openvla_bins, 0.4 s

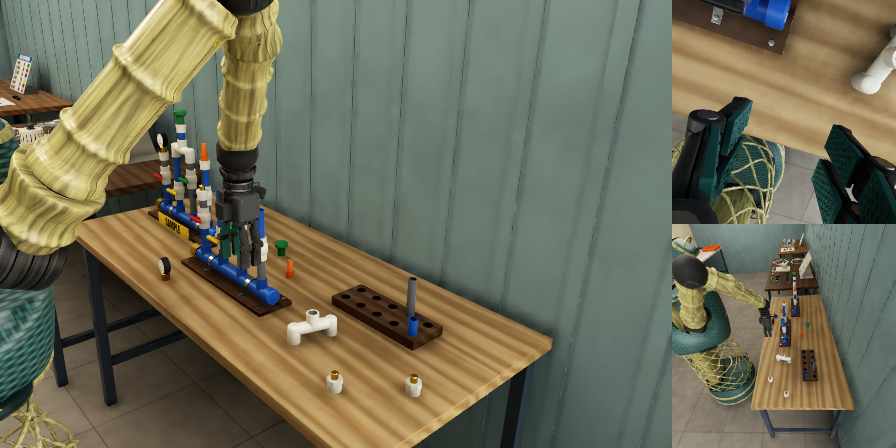R -208 66 1263, -3 93 37, 68 29 -67, 60. Base. Camera 720, 3 -93 -36

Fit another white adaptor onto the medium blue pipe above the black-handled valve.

184 179 76 128 129 129 137 128 128 128
